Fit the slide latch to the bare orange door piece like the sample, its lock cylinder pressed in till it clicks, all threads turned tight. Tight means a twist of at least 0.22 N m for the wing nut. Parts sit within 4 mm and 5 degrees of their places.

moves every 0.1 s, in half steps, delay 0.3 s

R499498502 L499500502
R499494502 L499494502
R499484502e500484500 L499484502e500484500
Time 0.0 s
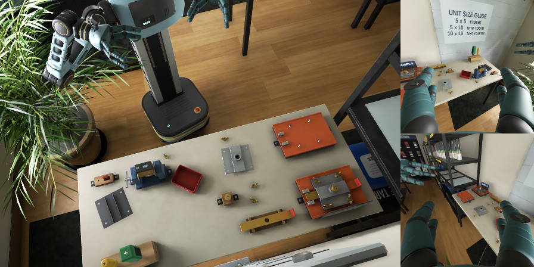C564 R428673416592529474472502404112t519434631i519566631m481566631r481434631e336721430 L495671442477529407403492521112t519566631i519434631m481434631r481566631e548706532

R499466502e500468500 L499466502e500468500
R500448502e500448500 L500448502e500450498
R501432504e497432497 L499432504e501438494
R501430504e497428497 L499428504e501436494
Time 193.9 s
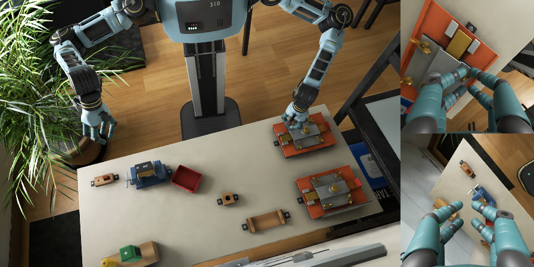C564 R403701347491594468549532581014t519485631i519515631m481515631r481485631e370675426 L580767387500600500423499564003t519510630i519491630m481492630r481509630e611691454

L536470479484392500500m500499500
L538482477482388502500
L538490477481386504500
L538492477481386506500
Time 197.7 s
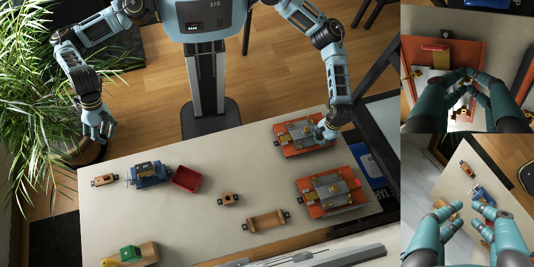C564 R403701347491594468549532581014t519485631i519515631m481515631r481485631e370675426 L608769369500600500532500405000t519505631i519493631m481493631r481506632e605698444

L503500503500610500500t499480487i500531479m500529480r500468478
L503500503500592500500t499480488i500530480
L503498503500584502500
L503498503500580502500
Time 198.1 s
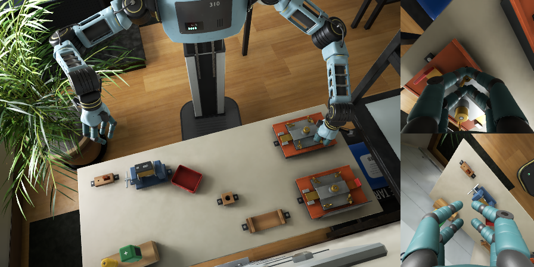C564 R403702347491594468549532581014t519485631i519515631m481515631r481485631e370675426 L607769369500600500457500410000t519504631i519493631m481494631r481506632e605697444

L503498503500580500500
L502498501498580500500
L502498501500580500500
L502498501500580500500
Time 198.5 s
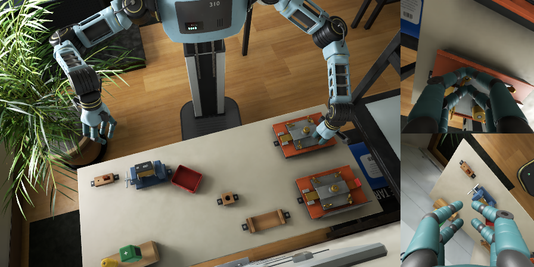C564 R403702347491594468549532581014t519485631i519515631m481515631r481485631e370675426 L607769369500600500416500446000t520503630i519493631m481495630r481505631e606696443

L502498501500578500500
L502498501500566500500
L502498501500550500500
L502498501500538500500
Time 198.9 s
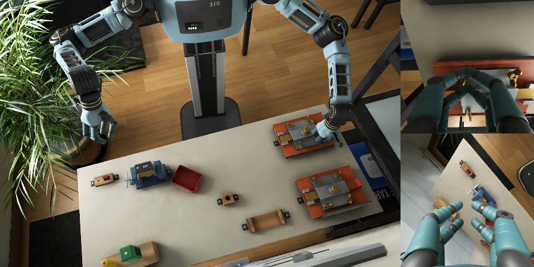C564 R403701347491594468549532581014t519485631i519515631m481515631r481485631e370675426 L607769369500600500402500480000t520502630i519493631m481496630r481505631e606695443

L500500502500494500500
Lm500526482
hold
hold
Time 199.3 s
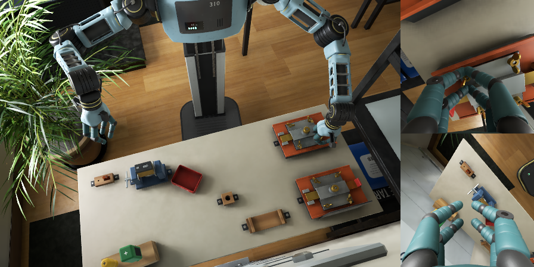C564 R403701347491594468549532581014t519485631i519515631m481515631r481485631e370675426 L607769369499600500401499513000t521501629i519492631m481497630r481506632e606694443

hold
L500500502500458500500t499483490m500526482r500469479
L500496502500420500500t499491494i500521487m500517489r500478486
L500476502500418500500t499504500i500504497m500500498r500496496
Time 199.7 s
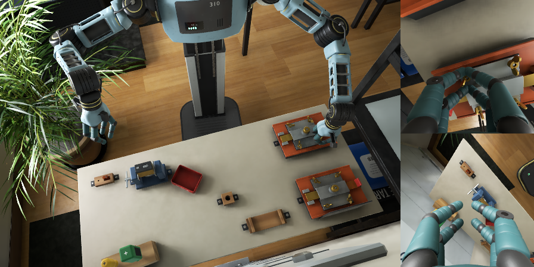C564 R403701347491594468549532581014t519485631i519515631m481515631r481485631e370675426 L607769369499600500400499506000t520502629i519492631m481497630r481506632e606694443

L497450503500440500500t499512501i500493500m500489501r500509499
L479424499500448500500t499511501i500491501m500490501r500510500
L459414493500436500500i500492501
L440430487500414500500
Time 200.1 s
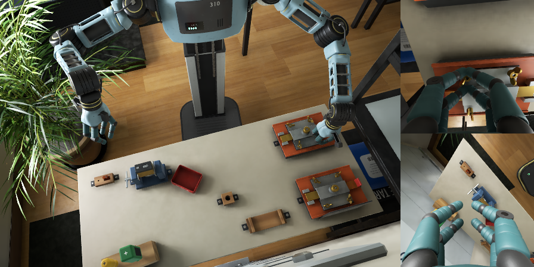C564 R403702347491594468549532581014t519485631i519515631m481515631r481485631e370675426 L607769369499600500402499478000t519504630i519493630m481495630r481506631e606694443

L428456484500396500500
L422482481500384500500
L420500482500382500500
L427522484500392500500
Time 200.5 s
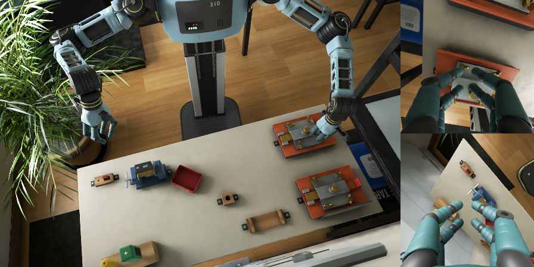C564 R403701347491594468549532581014t519485631i519515631m481515631r481485631e370675426 L604759368499600500412499453013t519515631i519485631m481486631r481514631e608692444

L438540488500408500500
L457550493500436500500
L477550497
L490536500
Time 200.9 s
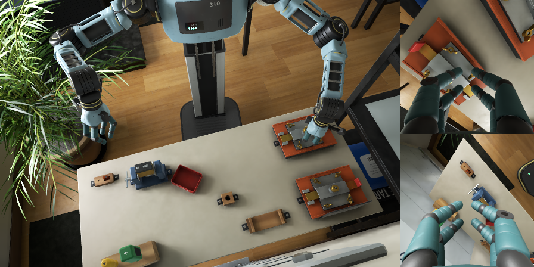C564 R403701347491594468549532581014t519485631i519515631m481515631r481485631e370675426 L591756365500600500460500408015t519515631i519484631m481485631r481516631e605695441

hold
hold
hold
hold
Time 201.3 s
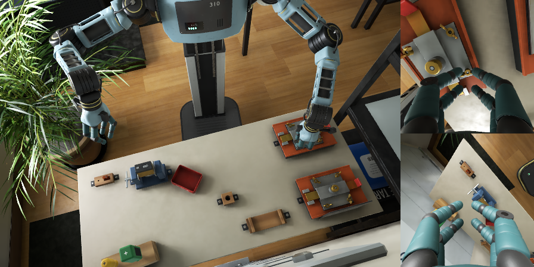C564 R403701347491594468549532581014t519485631i519515631m481515631r481485631e370675426 L586763364500600500487500401015t519515631i519484631m481485631r481516631e601699438

hold
L502506501500504500500t500495500i500505500m500505500r500495500
L504514499500508500500
L504520499500510500500i500505500m500505500r500495500
L502522500500510500500t500495500i500505500m500505500r500495500
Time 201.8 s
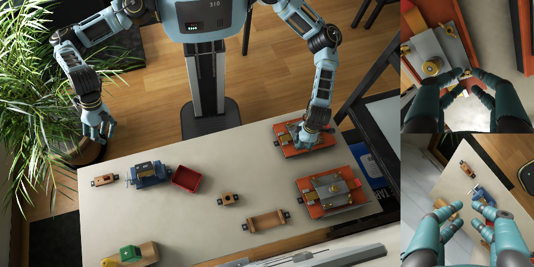C564 R403701347491594468549532581014t519485631i519515631m481515631r481485631e370675426 L585764364500600500487500401015t519515631i519484631m481485631r481516631e601699438

L500520502t500495500i500505500m500505500r500495500
L500516502498510500500t500495500i500505500m500505500r500495500
L500510502498536500500t500498500i500503500m500502500r500497500
L500506502500568500500t500495497i500509496m500509496r500491496
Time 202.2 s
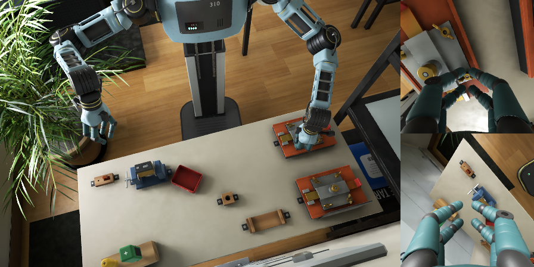C564 R403701347491594468549532581014t519485631i519515631m481515631r481485631e370675426 L586767363500600500482500402002t519509631i519490631m481491631r481510631e600700438

L500502502500596500500t500487493i500520489m500520489r500481489
L500500502500608500500t500486493i500522488m500522488r500479488
L500498502500614500500t500493497i500512494m500512494r500489495
L502498501500616500500t500498499i500504498m500504498r500497498
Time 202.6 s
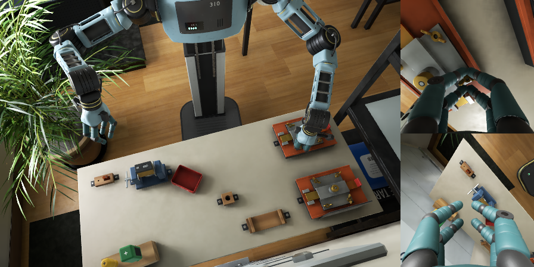C564 R403701347491594468549532581014t519485631i519515631m481515631r481485631e370675426 L586769363500600500462500407000t519506630i519493631m481494631r481506631e600700438

L502498501500616500500t500491496i500515493m500514493r500486493
L502500501500614502500t500484491i500526484m500525484r500474484
L502500501500606500500t500480489i500530480m500529480r500470480
L502500501500596500500t500481489
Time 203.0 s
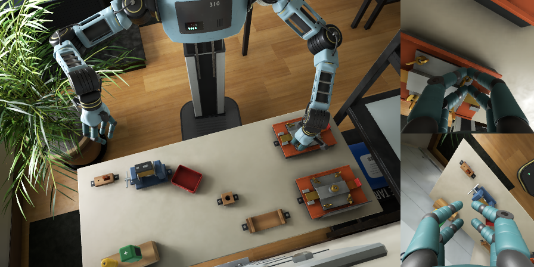C564 R403702347491594468549532581014t519485631i519515631m481515631r481485631e370675426 L586769363500600500416500445000t519505630i519493631m481495631r481507631e601698437

L500498502500588500500
L500498502500584500500
L500498502500582502500
L500498502500582502500
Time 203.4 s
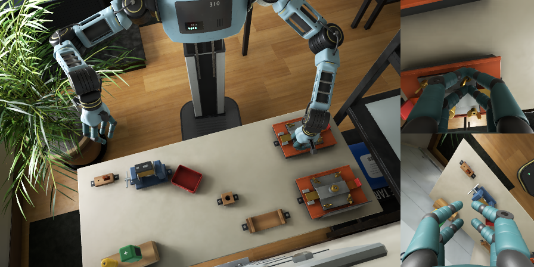C564 R403701347491594468549532581014t519485631i519515631m481515631r481485631e370675426 L586769363500600500400500498000t519504630i519494631m481496630r481506630e601697436

L502498501500582500500
L500498502500582500500
L500498502498582500500
L500498502500580500500
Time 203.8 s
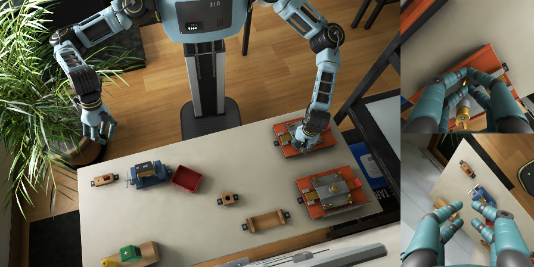C564 R403701347491594468549532581014t519485631i519515631m481515631r481485631e370675426 L586769363500600501409499541000t519504630i519494631m481497630r481506631e602696436

L500498502500568500500
L500498502500552500500m500527481
L500498502500490500500
hold
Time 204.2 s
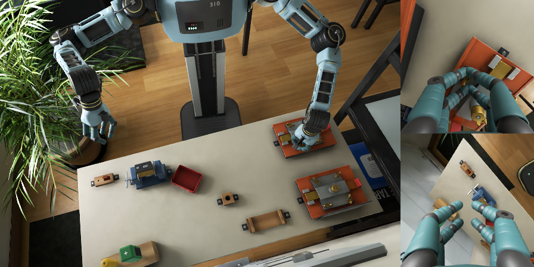C564 R403701347491594468549532581014t519485631i519515631m481515631r481485631e370675426 L586769363500600501434500575000t520503629i519494631m481497630r481507631e602695436

hold
hold
hold
L500498502500456500500t500483490m500526482r500471481
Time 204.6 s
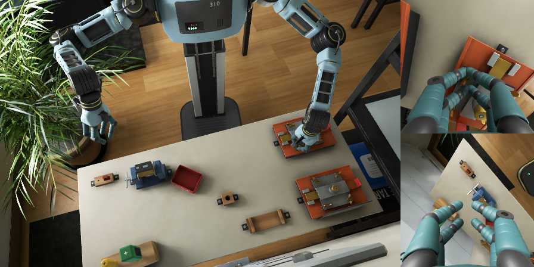C564 R403701347491594468549532581014t519485631i519515631m481515631r481485631e370675426 L586769363500600501435499576000t519503630i519494631m481497630r481507631e602695436

L500494502500418500500t500491494i500520488m500517489r500480488
L500474502500418500500t500505499i500502497m500499497r500498497
L501450506498440500500t500513501i500490500m500487500r500510500
L506424515494448499500t500512502i500488501m500487501r500512501
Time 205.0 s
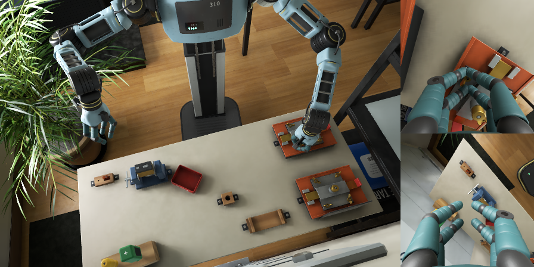C564 R403701347491594468549532581014t519485631i519515631m481515631r481485631e370675426 L586769363500600501427499568000t519503630i519494631m481497630r481507631e602695436

L511412528491436496500r500510502
L520424541487412497500t500503501i500495501m500495501r500505501
L524448550483396498500r500501500
L525470554480386501500
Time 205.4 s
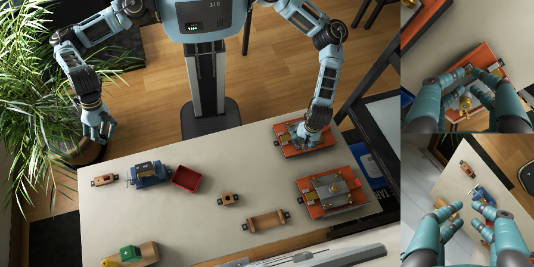C564 R403702347491594468549532581014t519485631i519515631m481515631r481485631e370675426 L586762364500600499407500537013t519515631i519486631m481486630r481514631e604693437

L527484555478382503500t500499500
L527490553481380506500i500501500m500501500
L527494555484380512500r500499500
L527496553489380515500t500499500
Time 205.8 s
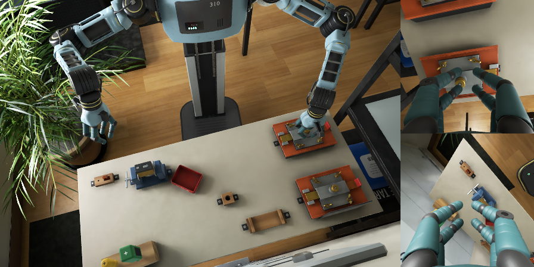C564 R403701347491594468549532581014t519485631i519515631m481515631r481485631e370675426 L590753371504599491401503484018t519517631i519483631m481483631r481517631e610688447

L527500553496380517500
L527504553502378518500
L527506553506378519500
L529510553510378518500
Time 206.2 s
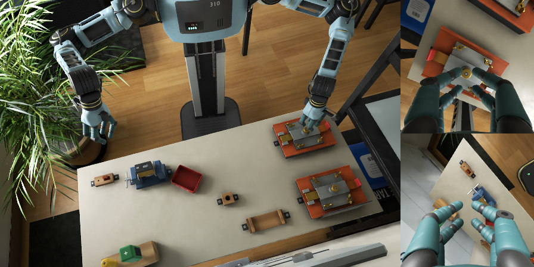C564 R403701347491594468549532581014t519485631i519515631m481515631r481485631e370675426 L594752379507599486431494428016t519516631i519484631m481484631r481516631e615682457

L528514551512382518500
L525532546513392513500
L521548538513408511500
L513556528510438506500
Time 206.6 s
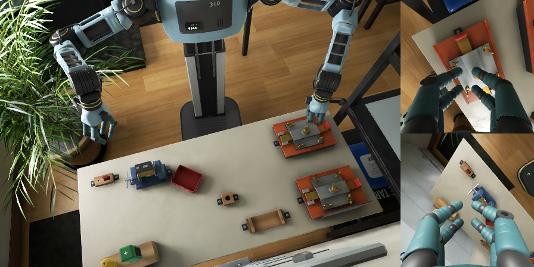C564 R403701347491594468549532581014t519485631i519515631m481515631r481485631e370675426 L598754387504600492489492401015t519515631i519484631m481484631r481516631e616678462

L508552517505466503500
L502536508
L501520504
hold
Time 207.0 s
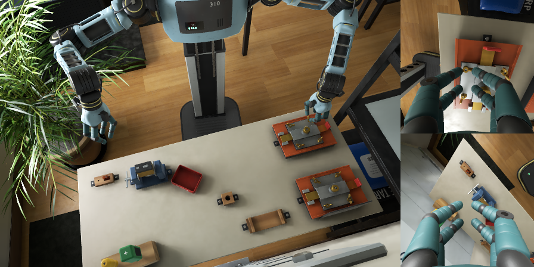C564 R403701347491594468549532581014t519485631i519515631m481515631r481485631e370675426 L601761393500600499535499406015t519515631i519484631m481484631r481516631e616678464

hold
hold
hold
L499506502500504500500t500495500i500505500m500504500r500496500
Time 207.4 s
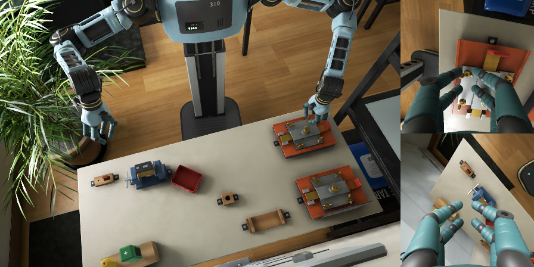C564 R403701347491594468549532581014t519485631i519515631m481515631r481485631e370675426 L602764393500600500539500408015t519515631i519484631m481484631r481516631e616680463

L499512502500508500500
L499520502500510500500t500494500i500505500m500504500r500496500
L499522502500510500500t500494500i500505500m500504500r500495500
L499522502t500495500i500505500m500504500
L500516502500510500500t500495500i500505500m500504500r500495500
L500510502500542500500i500505500m500504500r500495500
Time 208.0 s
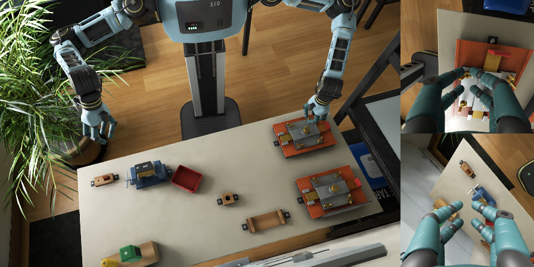C564 R403701347491594468549532581014t519485631i519515631m481515631r481485631e370675426 L601766393500600500536500407006t519511631i519488631m481488631r481512631e616681463

L500504502500580500500m500504500r500495500
L499502502498612500500t500497498i500504498m500502499r500498499
L499500502498626500500t500495498i500507497m500505498r500495498
L499500502500632500500t500495498i500507497
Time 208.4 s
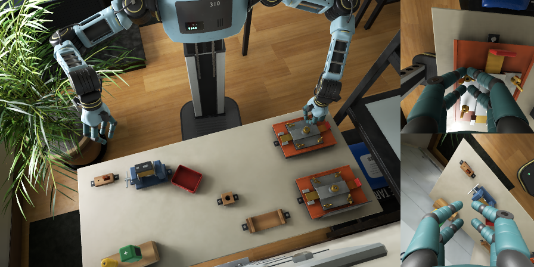C564 R403701347491594468549532581014t519485631i519515631m481515631r481485631e370675426 L601769393500600500528500404000t519506632i519492632m481492631r481507631e615682462

L500500502500632500500t500492497i500512495m500509496r500490496
L500500502500620500500t500485492i500523487m500520489r500480489
L500500502500604500500t500479487i500532478m500529481r500471480
L500498502500590500500t500481489i500529482m500526484r500475484
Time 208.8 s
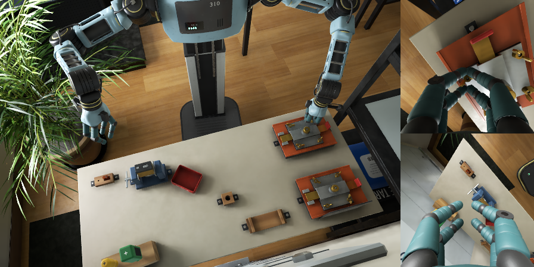C564 R403701347491594468549532581014t519485631i519515631m481515631r481485631e370675426 L601769393499600500476500403000t519505631i519493632m481493631r481506631e615682462

L500498502500584500500t499488494i500520489m500517491r500483491
L500498502500580500500t499491496i500516492m500512494r500487494
L500498502498580500500t499489494i500519489m500516491r500484491
L500498502498580500500t499487493i500523488m500518490r500481489
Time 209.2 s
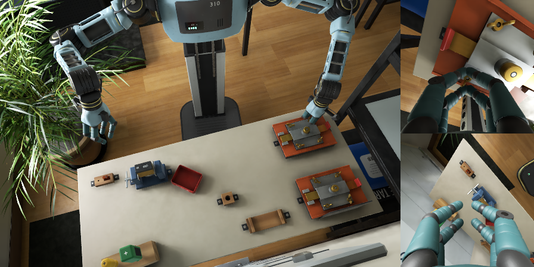C564 R403701347491594468549532581014t519485631i519515631m481515631r481485631e370675426 L601769393500600500420500440000t519503631i519494631m481495630r481505630e615682462

L499498502500580500500t499485491i500525485m500521487r500478486
L499498502500582500500t499483490i500528482m500524485r500475484
L499498502500580500500t499481489i500531480m500526483r500473482
L499498502500566500500t498481488i500532478m500527481r500471480
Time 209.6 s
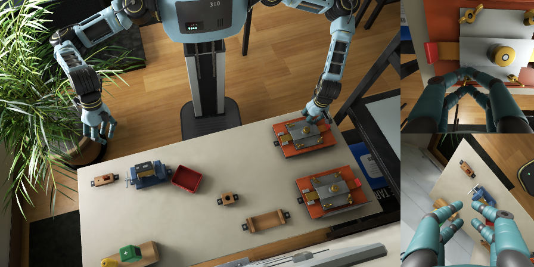C564 R403701347491594468549532581014t519485631i519515631m481515631r481485631e370675426 L601769393500600500402500478000t520503631i519493632m481495630r481505631e615682462

L499498502500550500500
L499498502500538500500t498482489m500526482
L499498502500490500500
hold
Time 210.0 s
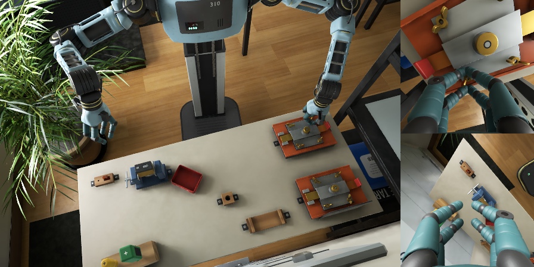C564 R403701347491594468549532581014t519485631i519515631m481515631r481485631e370675426 L601769393500600500402500519000t521502630i519493632m481496630r481505631e615682462

hold
hold
hold
L499498502500456500500t499485490i500528481m500523484r500475483
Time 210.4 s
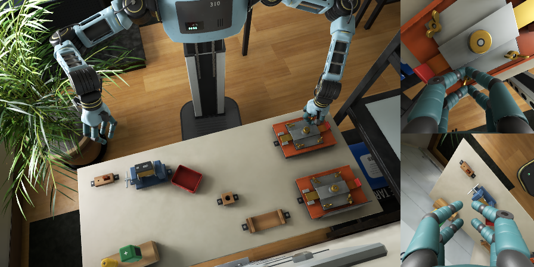C564 R403701347491594468549532581014t519485631i519515631m481515631r481485631e370675426 L601769393500600501403500524000t520502630i519493632m481496630r481505631e615682461

L500494502500418500500t499502498i500509493m500504495r500494494
L503478505498418499500t499525502i500481500m500478502r500521501
L508456508495446497500t500533501i500468500m500468501r500533501
L521430520490476492500t500529501m500470502
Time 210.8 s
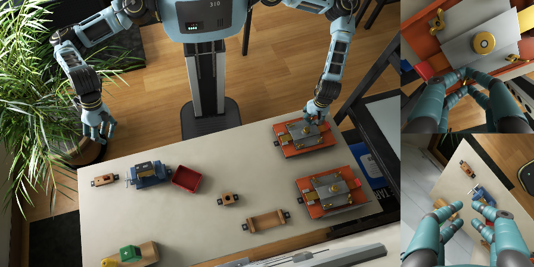C564 R403701347491594468549532581014t519485631i519515631m481515631r481485631e370675426 L601769393500600501401500517000t519503630i519493632m481495630r481505631e615682461

L536410533487492487500
L550398546483498481500
L557394552481500478500
L557400551481500478500
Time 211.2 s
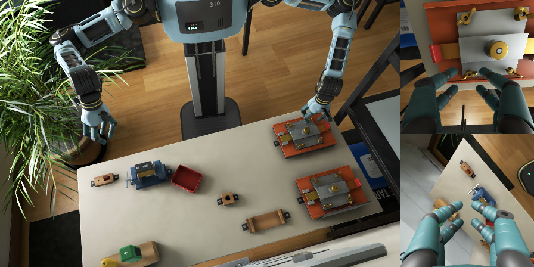C564 R403701347491594468549532581014t519485631i519515631m481515631r481485631e370675426 L603764394501600499402501482046t519533632i519470632m481470631r481530632e616678464

L552410548481500480500
L539430536486500483500
L529448528489500488500
L516470517
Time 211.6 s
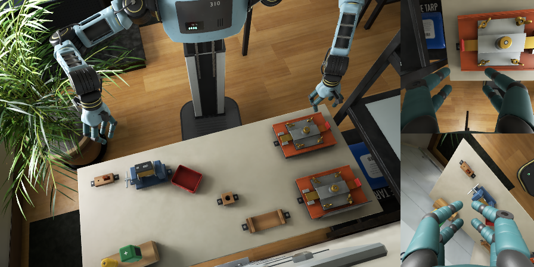C564 R403701347491594468549532581014t519485631i519515631m481515631r481485631e370675426 L611748401512599489403510480060t519538631i519462631m481463631r481538631e617660475

L510484510
hold
hold
hold
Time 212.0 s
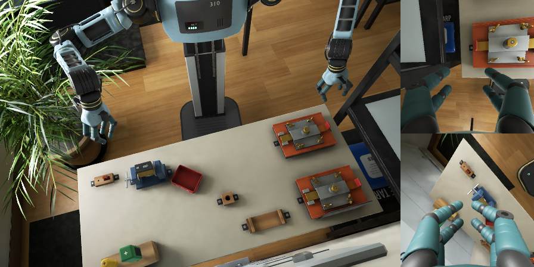C564 R403701347491594468549532581014t519485631i519515631m481515631r481485631e370675426 L616739405520596482403516479060t519538631i519462631m481462631r481538631e614648482

hold
hold
hold
hold
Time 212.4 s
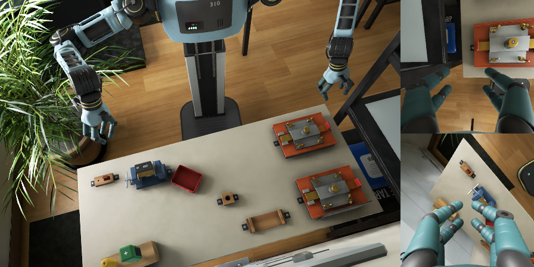C564 R403701347491594468549532581014t519485631i519515631m481515631r481485631e370675426 L617738406520596481404516479060t519538631i519462631m481462631r481538631e613647482

hold
hold
hold
hold
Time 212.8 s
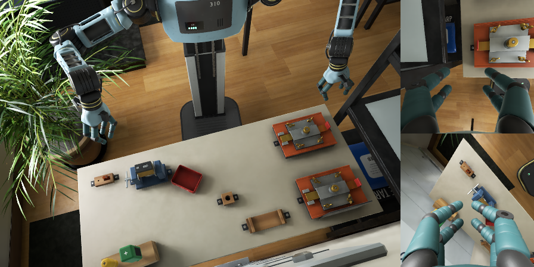C564 R403701347491594468549532581014t519485631i519515631m481515631r481485631e370675426 L617738406520596481404516479060t519538631i519462631m481462631r481538631e613647482

hold
hold
hold
hold
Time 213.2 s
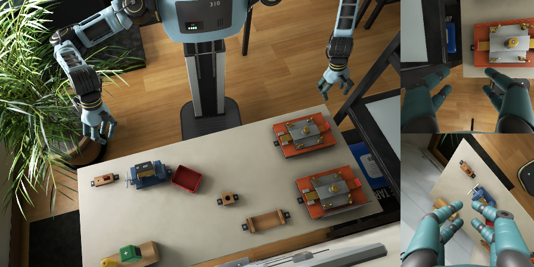C564 R403701347491594468549532581014t519485631i519515631m481515631r481485631e370675426 L617738406520596481404516479060t519538631i519462631m481462631r481538631e613647482

done
